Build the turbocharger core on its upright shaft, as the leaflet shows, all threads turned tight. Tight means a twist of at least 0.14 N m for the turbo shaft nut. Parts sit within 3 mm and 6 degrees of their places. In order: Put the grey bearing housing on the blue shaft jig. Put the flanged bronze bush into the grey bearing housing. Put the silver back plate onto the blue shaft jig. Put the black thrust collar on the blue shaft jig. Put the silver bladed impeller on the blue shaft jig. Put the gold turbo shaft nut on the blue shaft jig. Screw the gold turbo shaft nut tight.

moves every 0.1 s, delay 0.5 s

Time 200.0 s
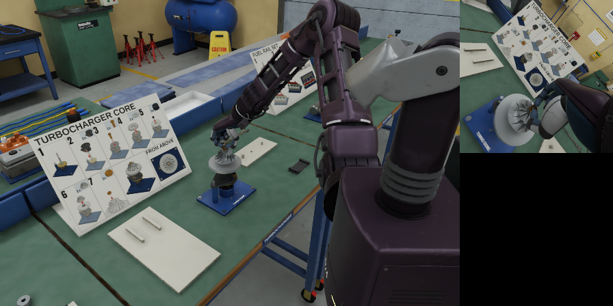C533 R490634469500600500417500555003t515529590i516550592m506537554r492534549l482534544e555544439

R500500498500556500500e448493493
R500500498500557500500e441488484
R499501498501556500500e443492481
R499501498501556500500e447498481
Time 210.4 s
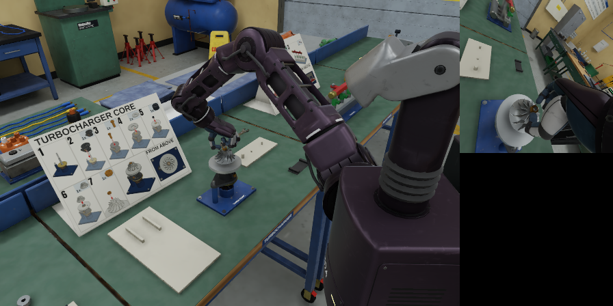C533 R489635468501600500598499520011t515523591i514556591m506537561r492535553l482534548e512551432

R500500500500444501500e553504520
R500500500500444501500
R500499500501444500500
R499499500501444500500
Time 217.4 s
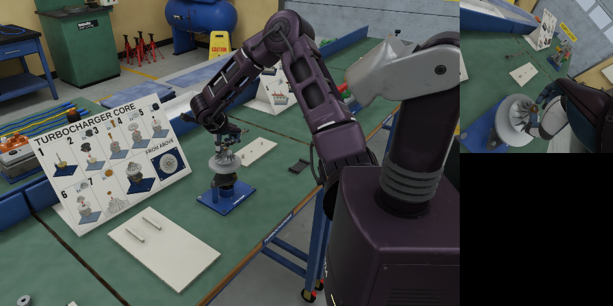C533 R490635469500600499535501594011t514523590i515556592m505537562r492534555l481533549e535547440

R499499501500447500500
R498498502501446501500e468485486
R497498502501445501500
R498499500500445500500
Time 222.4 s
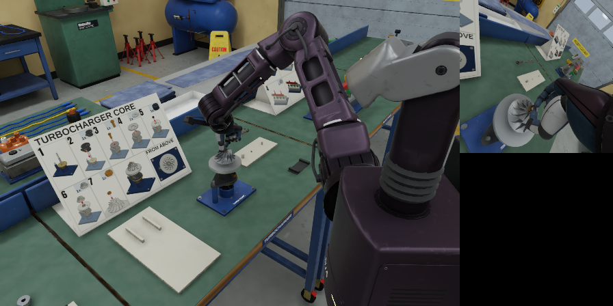C533 R490634469501600500553500585003t516527590i515548592m505538553r492536547l482535542e527548439

R497501501501518501500
hold
hold
Rt501508496i501493497
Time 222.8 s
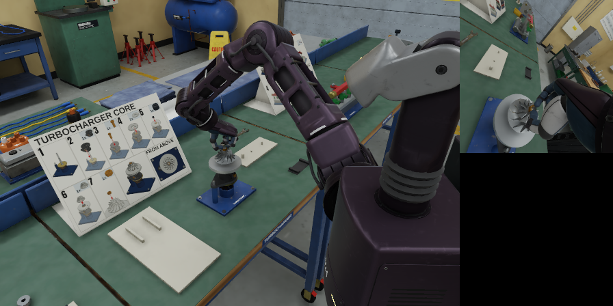C533 R490634468501600500598499521003t516527590i515548592m505538553r492536547l482535542e511552433

Rt500502499i500498499
Rt500498500i500501500
Rt500496500i500504500
Rt500494501i499507500m500500501r500500501l500500501
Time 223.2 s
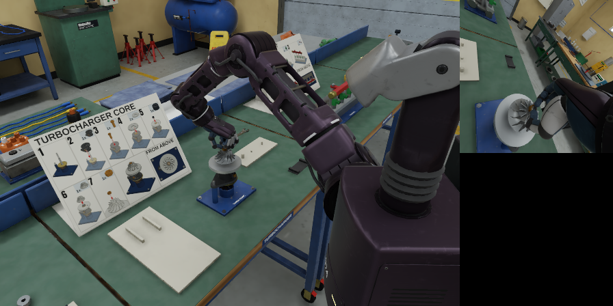C533 R490634468501600499600499498003t516527590i515548592m505538553r492536547l482535542e507553431

Rt499497500i499507500m500499505r500500503l500499503
Rm500500505r500497504l501498503
Ri500501500m500500505r500498505l500499503
R501499499500498500500m500500505r500499503
R501500498500491500500r500500502l500500501
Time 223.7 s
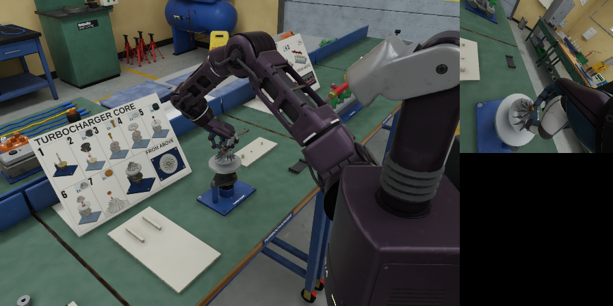C533 R489635468500600500600500498008t515524590i515552592m505538553r492536547l482535543e506553431

R502500498500483500500m500499503r500500502l500500501
R502500498500476500500m500500502l500500501e509490498
R501499499500469500500r500500502l500500501e518489504
R502499499500457500500r500500502l501499503e531488511
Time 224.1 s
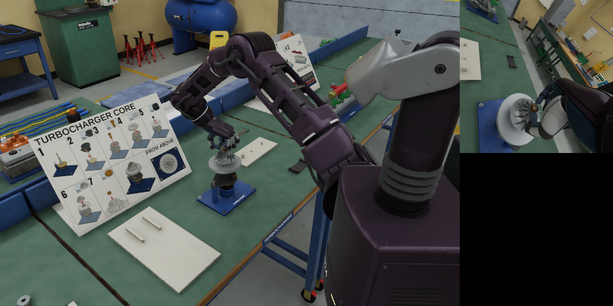C533 R489635468500600500600500499011t515523590i514556592m505537559r492534552l482534546e507553431

R502499500500448501500e542490518
R501499500500444501500e548494521
R501499500500444501500e551500522
R500500500501444500500e551502518
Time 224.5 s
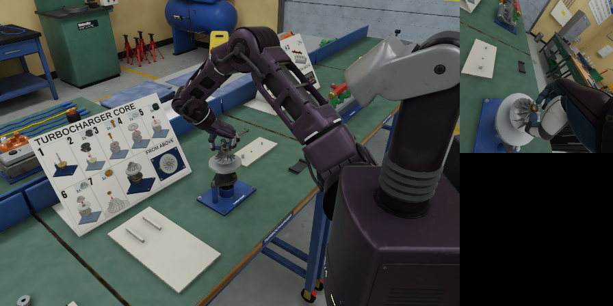C533 R489635468501600499595499533011t515523590i515556592m505537562r492534554l481534547e511549430

R500500500501444500500
R500499500501445500500
R499499500500444501500e540498501
R500500500500444500500
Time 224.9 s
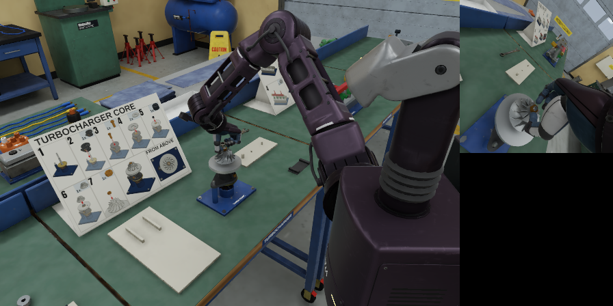C533 R490635468500600499543501590011t515523590i515556592m505537562r492534555l482532550e530546438

R500500500500444500500
R499499501500444500500
R498498502501444501500e470487489
R496498501501445501500
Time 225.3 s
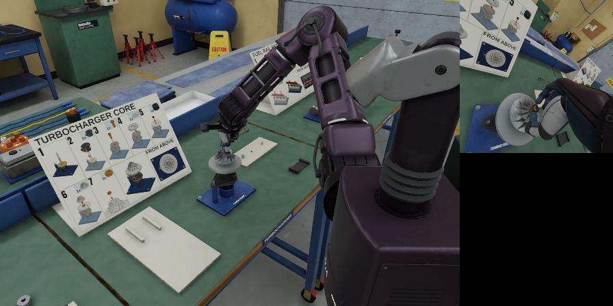C533 R489635469500600500461500592011t515523590i515556592m505537562r492534555l482532550e549546441

R499499500500444500500
R500500501499444499500
R500500501500444499500e470523513
R499500500500444499500e460525509
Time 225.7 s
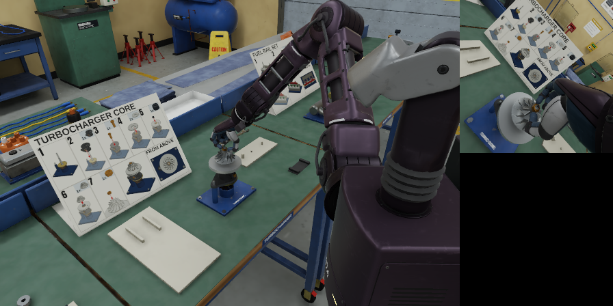C533 R489635469500600500406500533011t515523590i515556592m505537562r492534555l482532550e547542437

R498500498500448500500e461525507
R498500497499457500500
R500500498499469500500
R501499499500485500500
